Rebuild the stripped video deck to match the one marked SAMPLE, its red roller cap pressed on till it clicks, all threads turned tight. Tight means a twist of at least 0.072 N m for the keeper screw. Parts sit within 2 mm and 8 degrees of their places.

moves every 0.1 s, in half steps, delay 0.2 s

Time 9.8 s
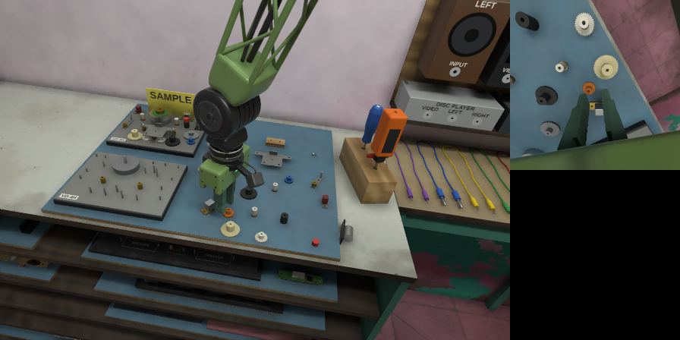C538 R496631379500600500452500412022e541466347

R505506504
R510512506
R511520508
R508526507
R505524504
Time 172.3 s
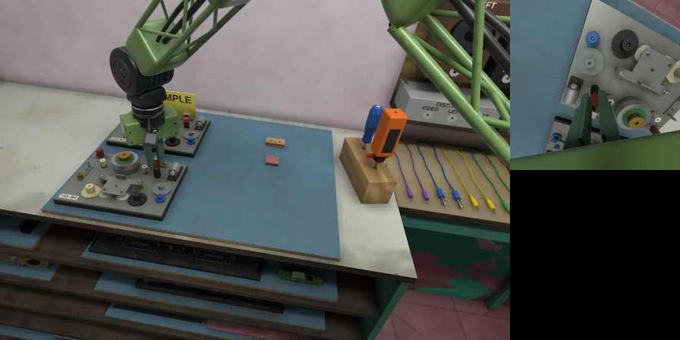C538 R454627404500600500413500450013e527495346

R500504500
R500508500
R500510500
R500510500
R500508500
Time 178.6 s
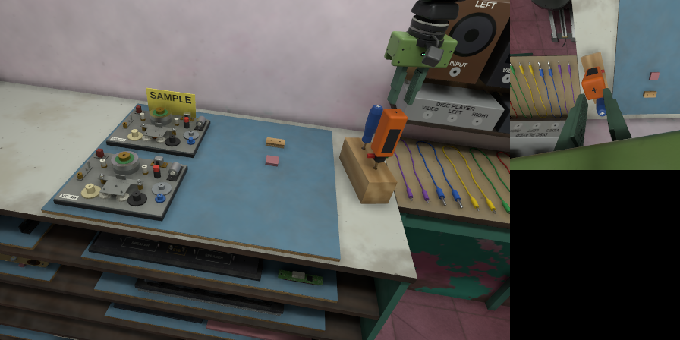C538 R585579411500600500400500490027e613436332

R500502500500500500535
hold
R500500500
hold
hold
hold
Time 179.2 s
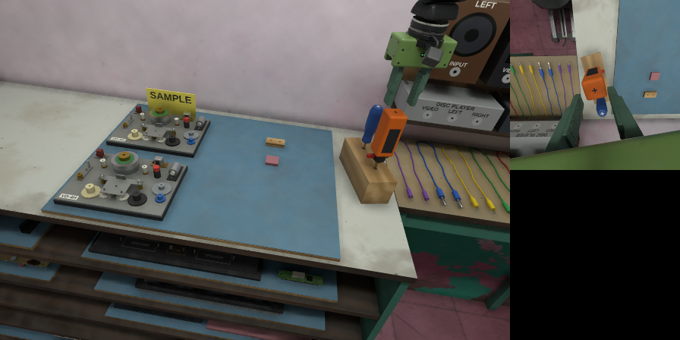C538 R585579411500600500400500490048e613436332

R500508500
R503522501
R503542501
R503562501
R500570500
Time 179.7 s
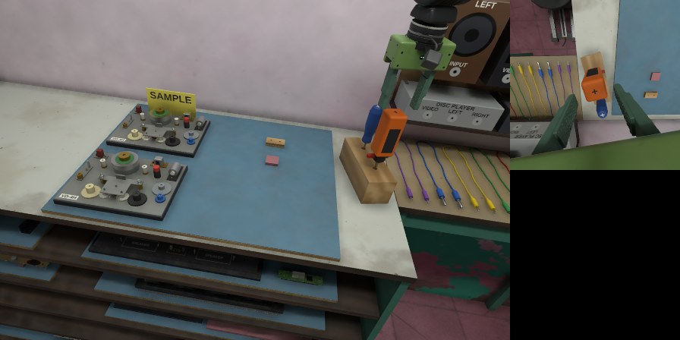C538 R585581411500600500400500490062e613436334

R500570500
R502558499
R501540502
R500522500
hold
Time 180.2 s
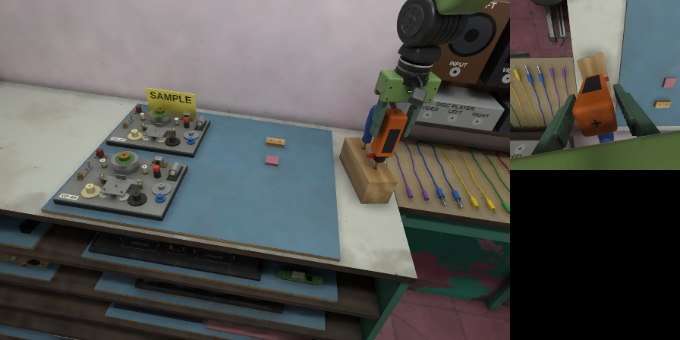C538 R586599411500600500400500490062e609444345

hold
hold
hold
R500500500500500500460
R500500500500500500460
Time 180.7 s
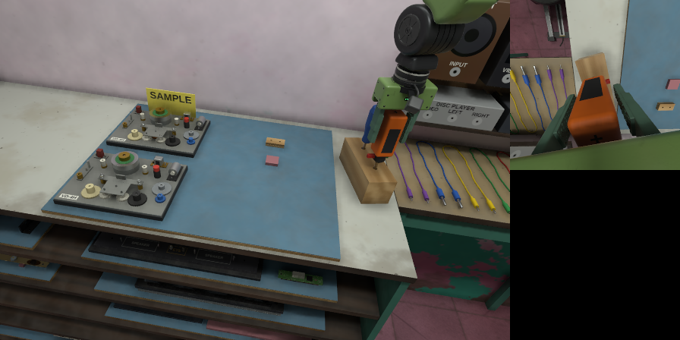C538 R586602411500600500400500490062e608445347

R500500500500500500460
R500500500500500500460
R500500500500500500460
R500500500500500500490
R500496500500500500490
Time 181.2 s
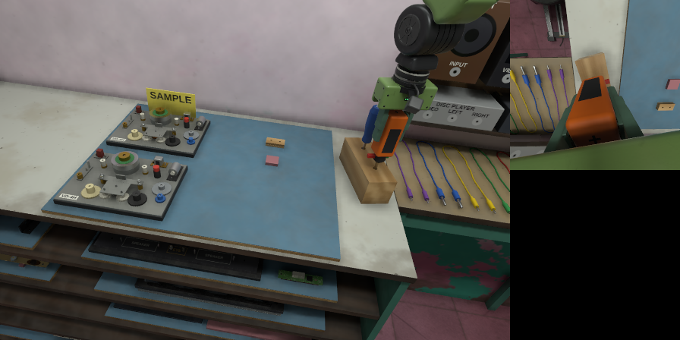C538 R586602411500600500400500490042e608445347

R500478500500500500490
R500454500
R501424497
R495406498
R471410497
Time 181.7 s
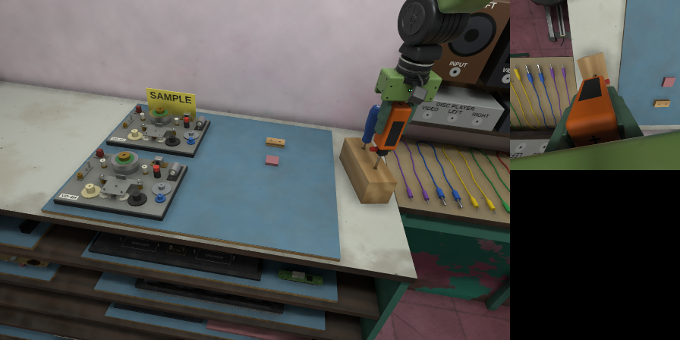C538 R586595411500600500400500490042e609443344

R442434497
R416464495
R400486492
R393498491
R393498491
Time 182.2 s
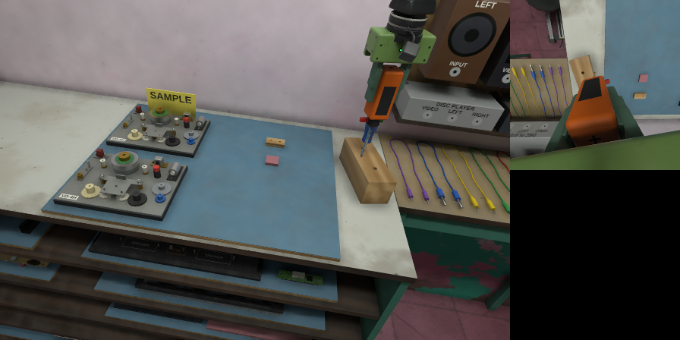C538 R571577410500600500400500491042e608436332

R395498490
R393500491
R393498491
R395498490
R396500492
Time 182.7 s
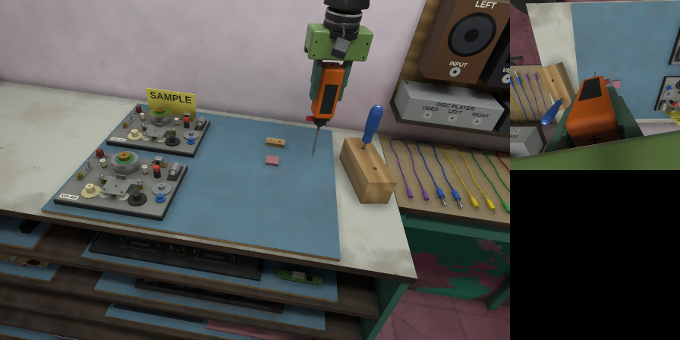C538 R544577408501600500400501490042e592441332

R396500492
R393500491
R393498491
R395498490
R395498490
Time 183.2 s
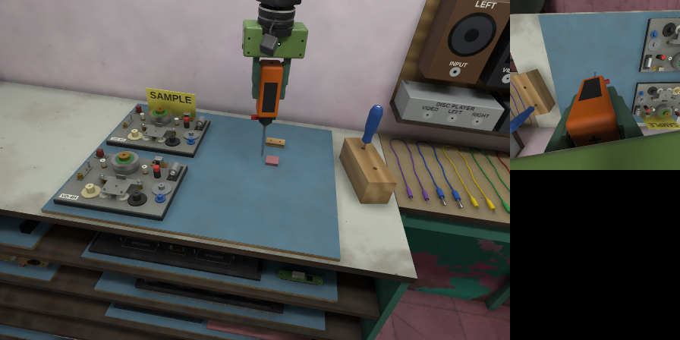C538 R515577405501600500400501491042e575447332

R393500491
R393500491
R395498490
R395498490
R393498491
